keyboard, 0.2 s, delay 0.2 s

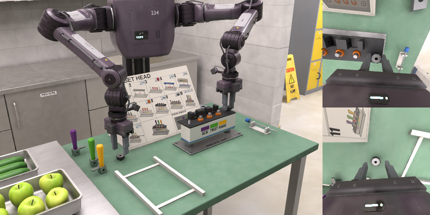R -168 557 1035, 0 100 0, 76 0 -65, 50. L 280 476 1248, 0 100 0, 82 0 57, 30. Base. Camera 604, -1 36 93, 100 2 0

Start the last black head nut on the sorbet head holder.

R> f10 L> x12
